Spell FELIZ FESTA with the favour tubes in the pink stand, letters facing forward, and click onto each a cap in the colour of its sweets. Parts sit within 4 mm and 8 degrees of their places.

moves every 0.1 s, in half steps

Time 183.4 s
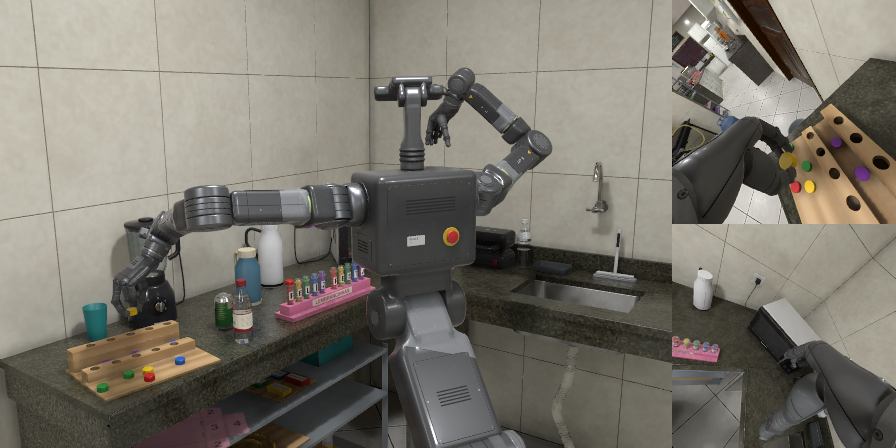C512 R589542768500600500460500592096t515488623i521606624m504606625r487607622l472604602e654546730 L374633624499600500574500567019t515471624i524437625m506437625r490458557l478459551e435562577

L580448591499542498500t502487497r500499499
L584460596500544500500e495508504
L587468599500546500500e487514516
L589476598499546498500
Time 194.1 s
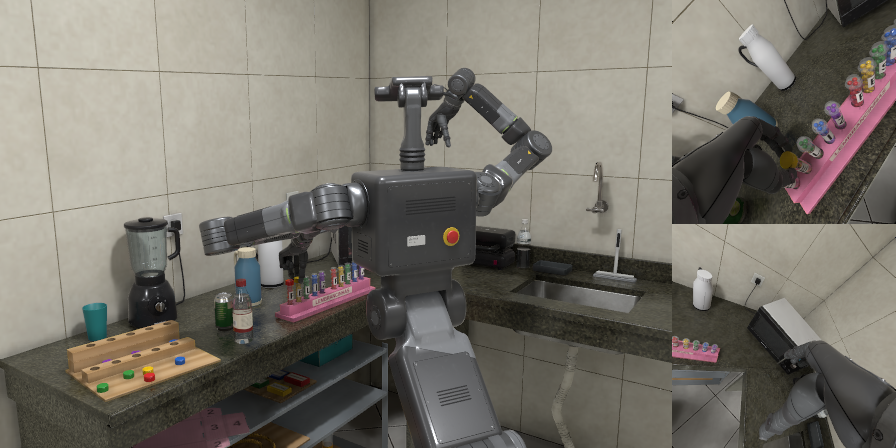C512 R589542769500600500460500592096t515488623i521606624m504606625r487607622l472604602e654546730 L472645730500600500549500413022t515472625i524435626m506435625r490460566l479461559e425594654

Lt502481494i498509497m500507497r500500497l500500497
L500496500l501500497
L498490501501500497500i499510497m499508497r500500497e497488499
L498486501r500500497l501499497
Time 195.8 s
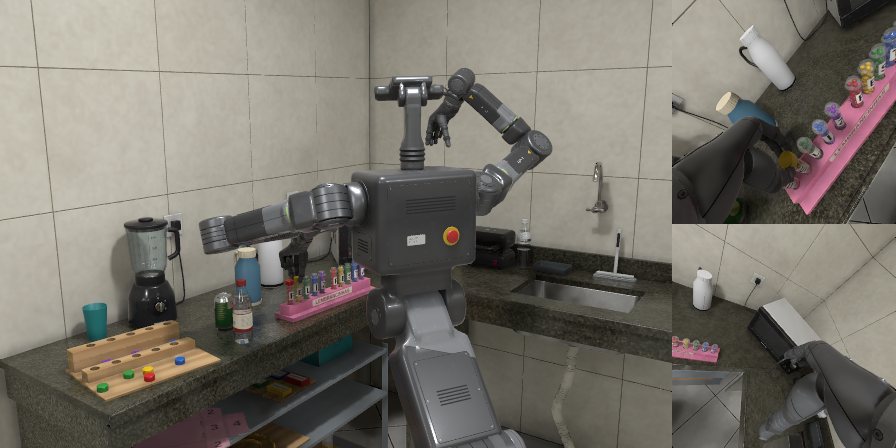C512 R589542769500600500460500592096t515488623i521606624m504606625r487607622l472604602e654546730 L472645730500600500549500413019t514470624i524436626m506436625r490457556l478459551e425593654

hold
L497500499t501494498i499504499m500502499
Lt500499500i500500501m500500501
L496502500497500499500t500501500i500499500m500499500
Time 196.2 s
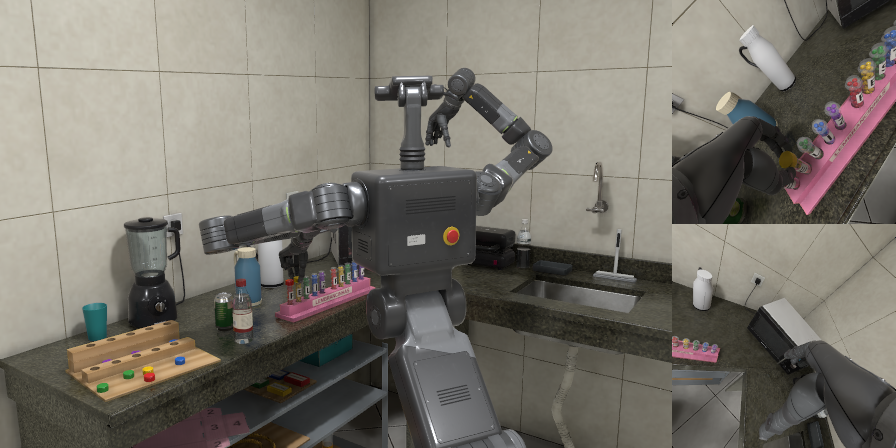C512 R589542769500600500460500592096t515488623i521606624m504606625r487607622l472604602e654546730 L472645730500600500549501413020t514471624i524435626m506435625r490457556l478459551e425593654

Lt500501500i500498500m500498500
Lt500502500i500498500m500498500
Lt500502500i500497500m500497500
L497488497t500503500i500497500m500497500
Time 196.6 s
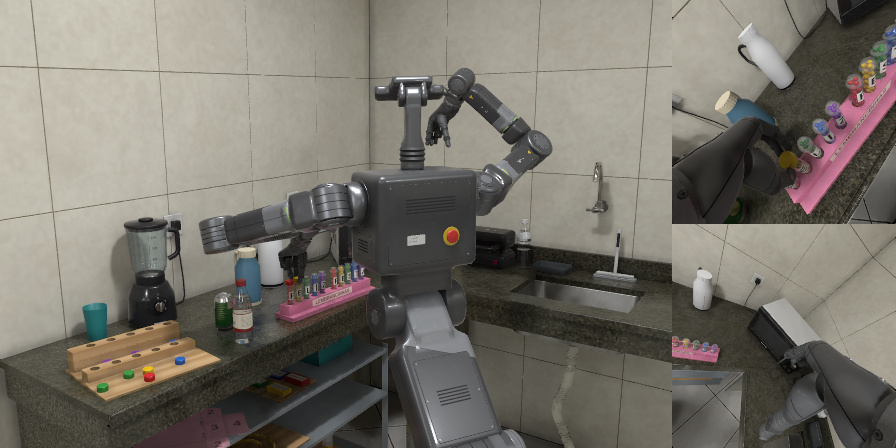C512 R589542769500600500460500592096t515488623i521606624m504606625r487607622l472604602e654546730 L472645730500600499549499413024t514473624i524433626m506433625r490457556l478459551e425593654

L491470495t501502500m500499500r500500503l500501504
L491466493t501502500m500499500r500501504l500501503
L493478494r500502507l501502505
Lr500501504l500500503
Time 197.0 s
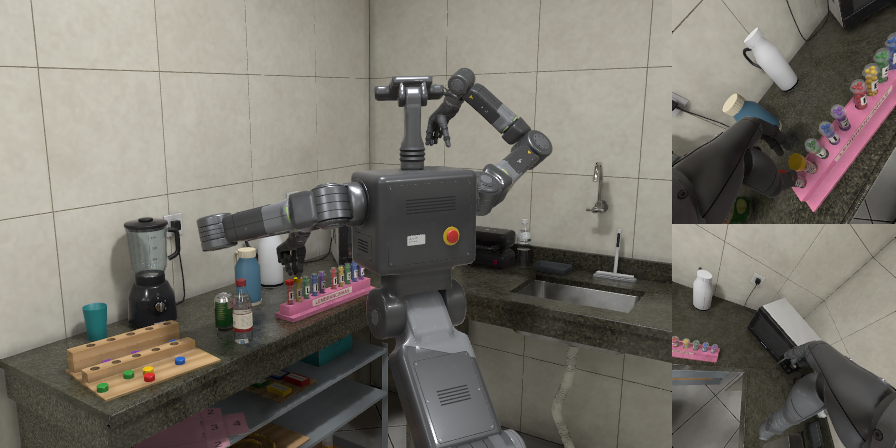C512 R589542769500600500460500592096t515488623i521606624m504606625r487607622l472604602e654546730 L470641729500600499549499413029t515475624i524430626m506431625r490459560l478460554e424591653

Lr500499503l500500503
Lr500500502l500500503
Lt500497500i499505499m501502500r500501503l501501503
Lt500495500i499507499m501504500
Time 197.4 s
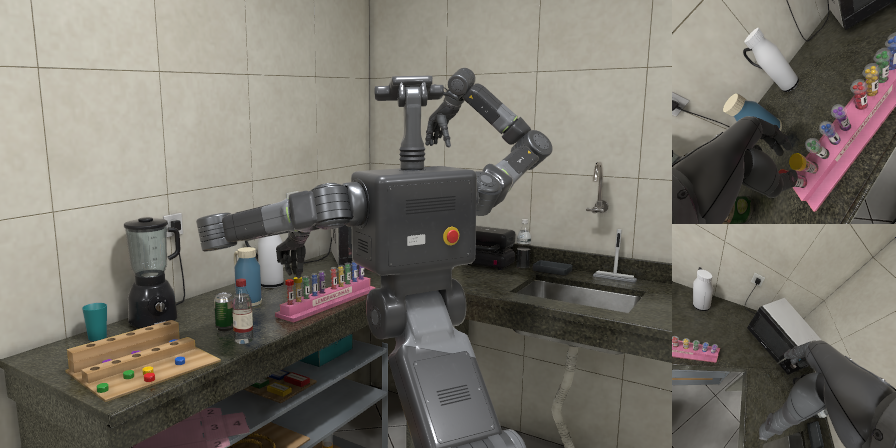C512 R589542769500600500460500592096t515488623i521606624m504606625r487607622l472604602e654546730 L470641729500600499549499413029t515475624i524431626m506431625r490459564l478461559e424591653

Li500506500m500504500
Lt500496500i500504500m500505500
Lt500496500i500504500m500505500
Li500505500m500505500
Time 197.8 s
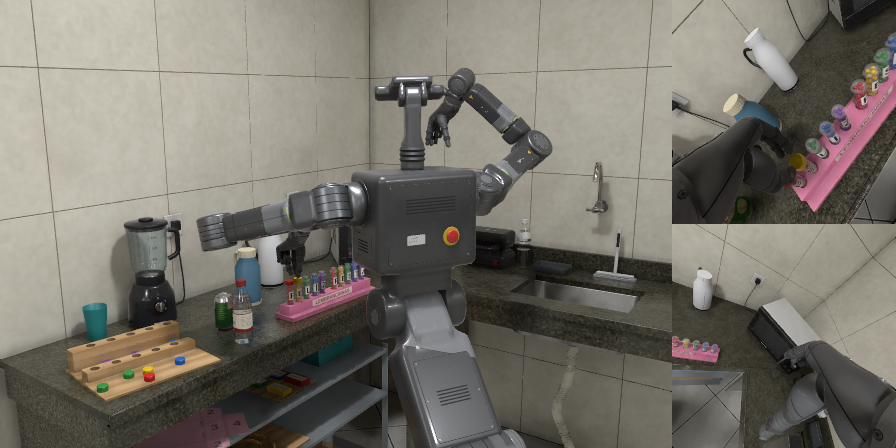C512 R589542769500600500460500592096t515488623i521606624m504606625r487607622l472604602e654546730 L470641729500600499549499413016t515469624i524439625m506437625r490460566l478461559e424591653

Lt500496500i500505500m500505500
Lt500496500i500505500m500505500
Lt500496500i500505500m500505500
Lt500496500i500505500m500505500
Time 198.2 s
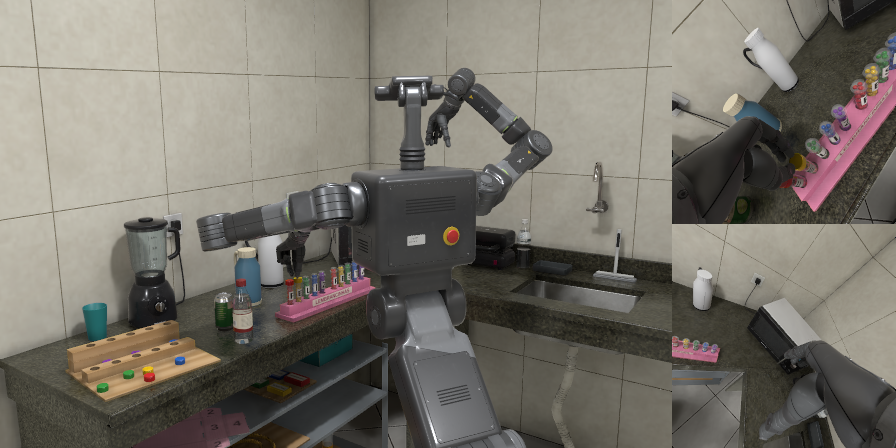C512 R589542769500600500460500592096t515488623i521606624m504606625r487607622l472604602e654546730 L470641729500600499549499413006t515465624i524445626m506443625r490460566l478461559e424591653

Lt500496500i500505500m500505500
Lt500496500m500505500
L500500500t500496500m500503500
L500506500503500501500t500496500
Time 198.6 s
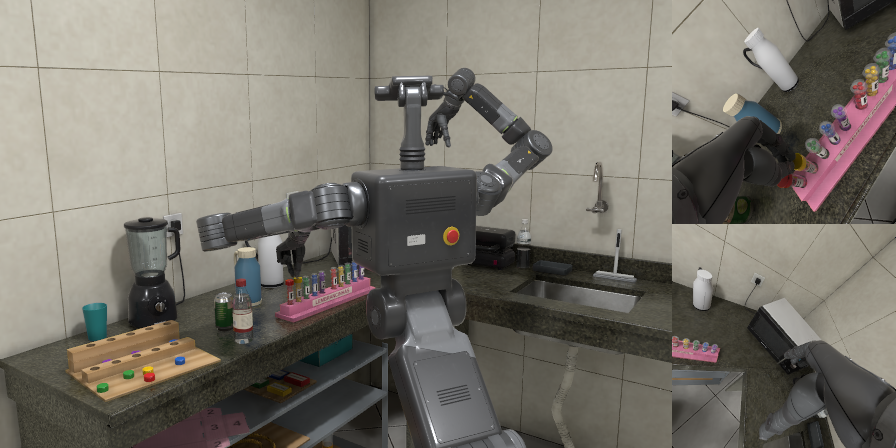C512 R589542769500600500460500592096t515488623i521606624m504606625r487607622l472604602e654546730 L470641729500600499549499413000t515460624i524449626m506449625r490460566l478461559e424591653

L500512500t500493497i499504498m499504498
L500518496t502482493i497509496m499509495r500500497l501500498
L500522494t502480492i497510496m499510495
L496532491t504474487i496514494m499513492r500500497l501500497
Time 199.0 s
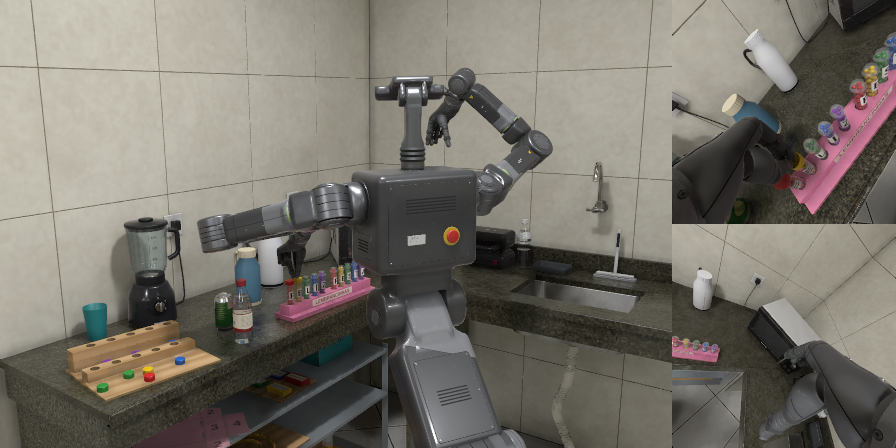C512 R589542769500600500460500592096t515488623i521606624m504606625r487607622l472604602e654546730 L471642729500600502549502413000t515456623i523450625m506451625r490460564l479461558e424592653

L496540491t504473486i496515493r500500497l501500497
L496542491
Lr500500497l500500498
Lr500499497l500500498
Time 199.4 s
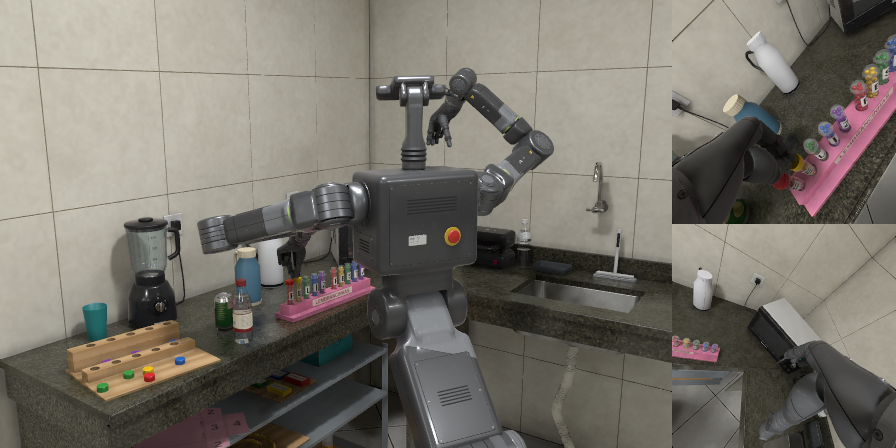C512 R590542768500600500460500592096t515488623i521606624m504606625r487607622l472604602e654546730 L470642730499600504549504413000t514455623i523451625m505452624r490460561l479461555e424593652

Ll500499498
Lr500499497l500499498
L499528492t504479489i498510495m500509494r500500499l500500499
L499504496t502495496i501496500m501497498r500500502l500500502e499492509
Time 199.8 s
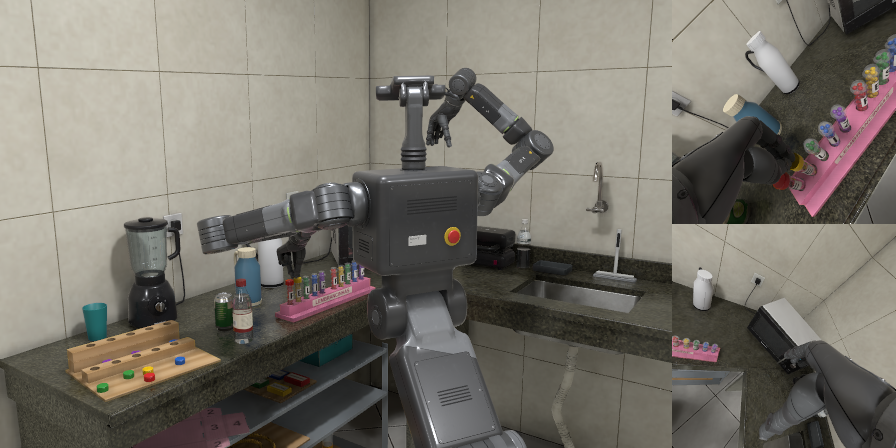C512 R590542768500600500460500592096t515488623i521606624m504606625r487607622l472604602e654546730 L470642729500600503549503413000t514455623i523452625m505452624r490459557l478460552e424593652

L503494501t501514501i501483501m501482502r500501504l500501504
L507492506t500522502i501482501m501478502r500501507
L509492505i501488501m500484502r500500506
L507494501i500492500m500493500r500499503l501500502
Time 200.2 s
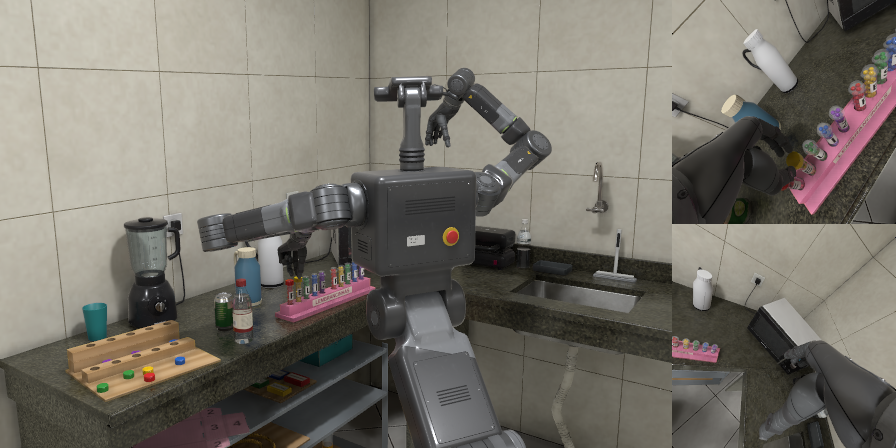C512 R589542769500600500460500592096t515488623i521606624m504606625r487607622l472604602e654546730 L471641730500600500549500413025t515473624i525434626m506431626r490460564l478461556e424591654

Lr500500502
Lr500500501
Ll500500502
hold
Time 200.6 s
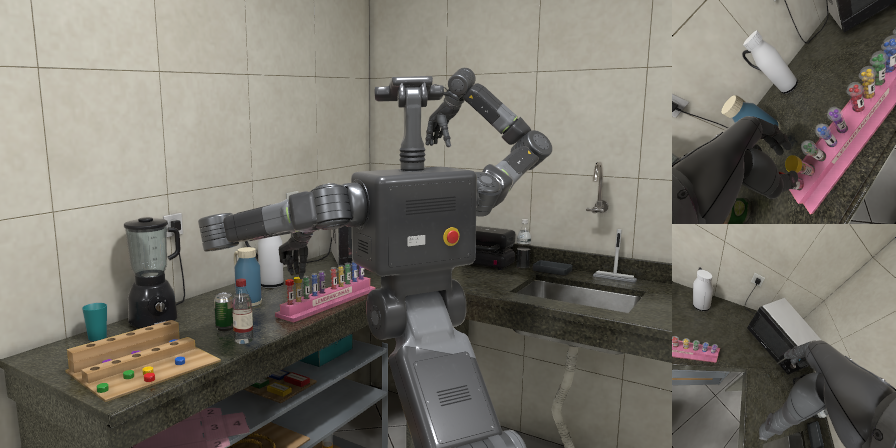C512 R589542769500600500460500592096t515488623i521606624m504606625r487607622l472604602e654546730 L472641730500600500549500413032t515477624i524430626m506430625r490460566l479461558e425591655

L497500499
L497508499
L499518496
L499522498
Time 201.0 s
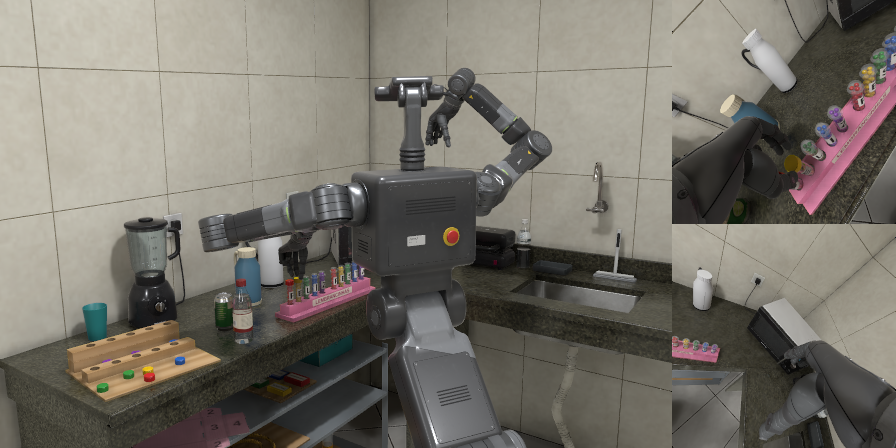C512 R589542769500600500460500592096t515488623i521606624m504606625r487607622l472604602e654546730 L472643730500600500549500413032t515477624i524430626m506430625r490460566l479461559e425592655

L499518498
L499510498
hold
hold
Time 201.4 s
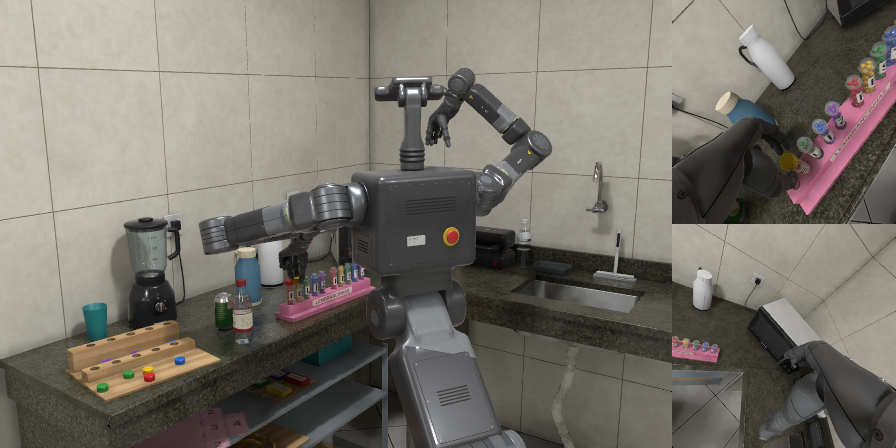C512 R589542769500600500460500592096t515488623i521606624m504606625r487607622l472604602e654546730 L472645730500600500549500413032t515477624i524430626m506430625r490460566l479461559e425594654

hold
Lt500495500i500506500m500505500
hold
Lt500495500i500506500m500505500
Lt500496500m500504500
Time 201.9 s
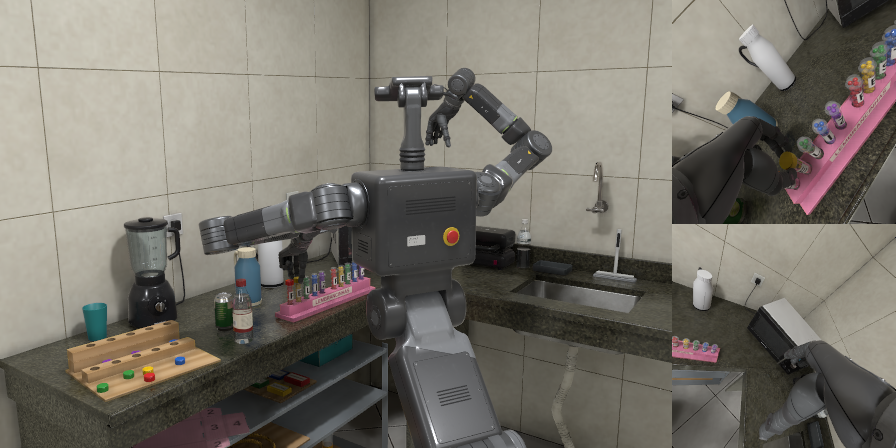C512 R589542769500600500460500592096t515488623i521606624m504606625r487607622l472604602e654546730 L472645730500600500549500413022t515473624i524436626m506435625r490460566l479461559e425594654

Lt500497499i499503499m500501499
Lt501490497i499506498m500504498r500500498l500500498
Lt502483495i498509497m500507497r500500497l501500497
Lt502485496i499508498
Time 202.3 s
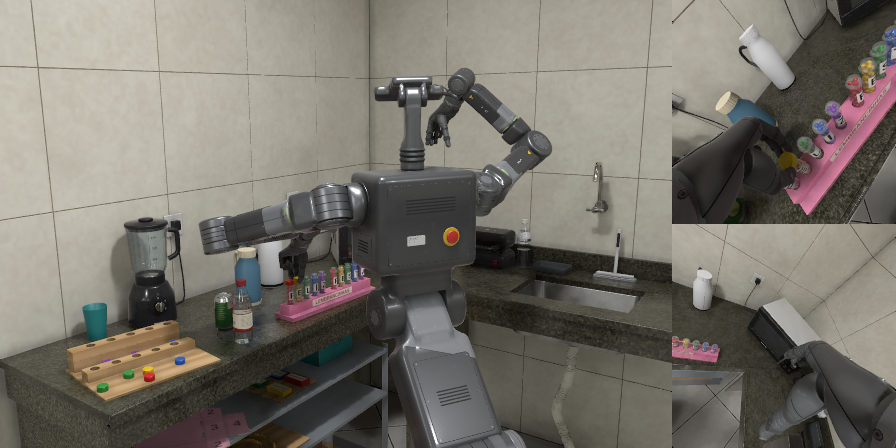C512 R589542769500600500460500592096t515488623i521606624m504606625r487607622l472604602e654546730 L472645730500600500549500413019t515471624i524437625m506436625r490460564l479461557e425594654

L500494500t502485496i498509498r500500497l501499497
L500488500499500498500r500500497
L500484500t502486496r500500497l500500498
L499484498t501487496i499508497r500500497l500500498
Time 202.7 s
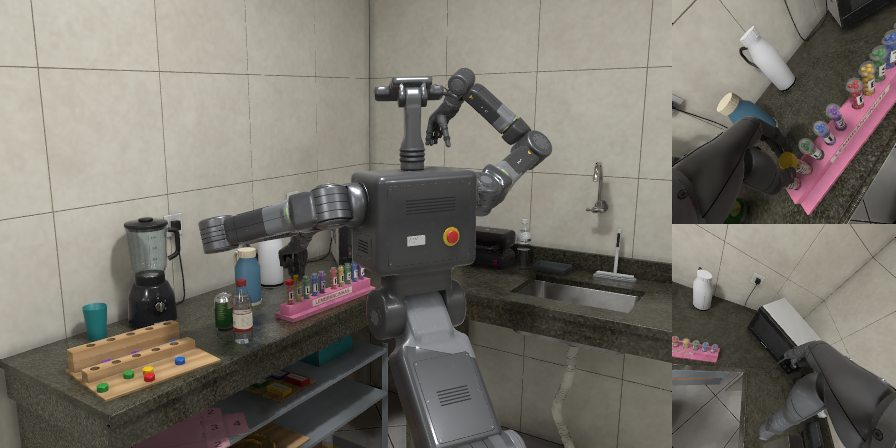C512 R589542769500600500460500592096t515488623i521606624m504606625r487607622l472604602e654546730 L472644730501600500549500413019t515471624i523437626m506437625r490460561l479460554e425593654

L499488498t501488497i499507498m500505499l500500498
Lt501489497m500504499r500499497l500499498
Li499506498
Lt502490497l500499499
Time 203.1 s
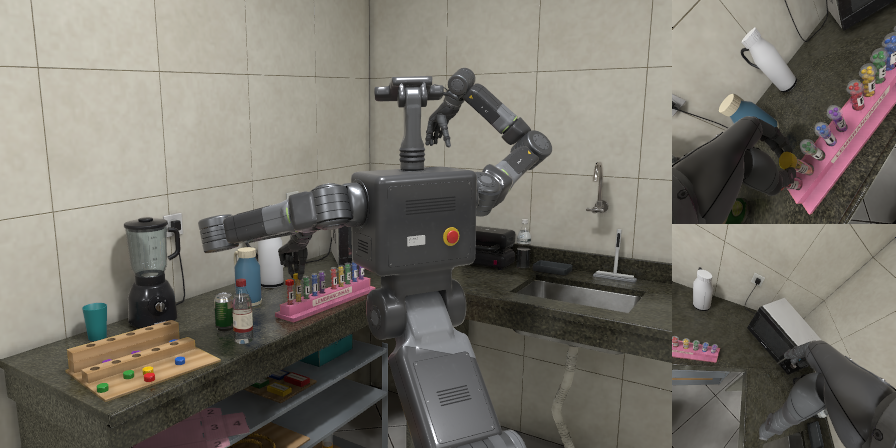C512 R589542769500600500460500592096t515488623i521606624m504606625r487607622l472604602e654546730 L472643730500600500549500413019t515471624i524437626m506436625r491459558l479460552e425592655

Lr499499499l500499499
L499498498500498500500
L499502498500496500500l500499499
L499504498500494500500t501488497m500505498r500499499
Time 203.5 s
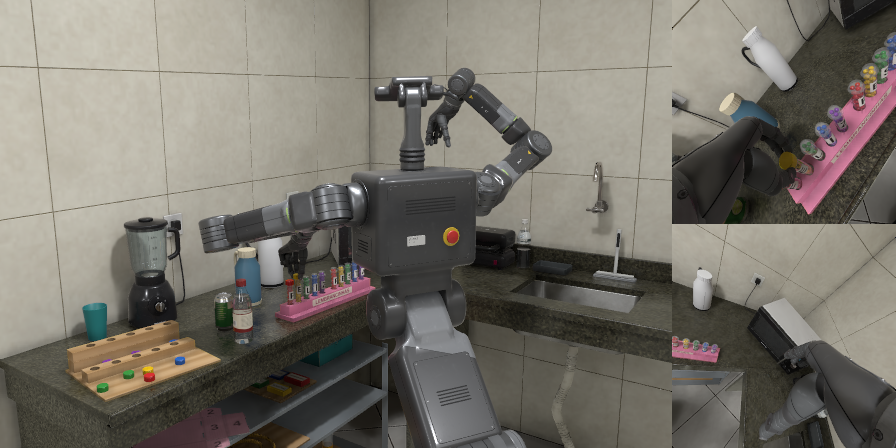C512 R589542769500600500460500592096t515488623i521606624m504606625r487607622l472604602e654546730 L472643730500600500550500414019t515471624i524437625m506437625r490458557l478458551e425593655

L499506498501494502500i499507498
L499508498501492502500t501487497r500499499
L499508498500492500500
L499508498500492500500
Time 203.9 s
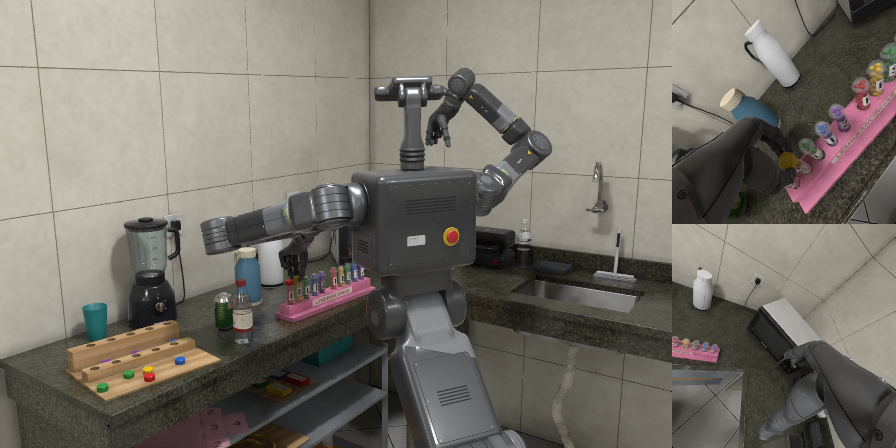C512 R589542769500600500460500592096t515488623i521606624m504606625r487607622l472604602e654546730 L472645730500600500555500416019t515471624i524437625m506437625r490457556l478458551e426594656

L499506498500492500500
L501506497500492500500
L500504500t502489497
L499502498
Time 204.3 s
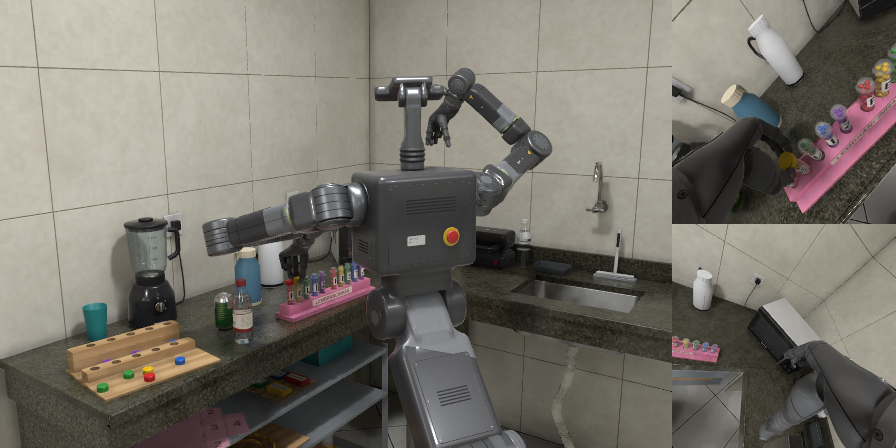C512 R589542769500600500460500592096t515488623i521606624m504606625r487607622l472604602e654546730 L472646730500600500558500419019t514471624i524437625m506437625r490457556l478458551e427595657

hold
Lt502487496
hold
L499502498t501493499i499504499m500503499
L499504498t500501500i500501500m500501500
Lt500501500i500499500m500499500
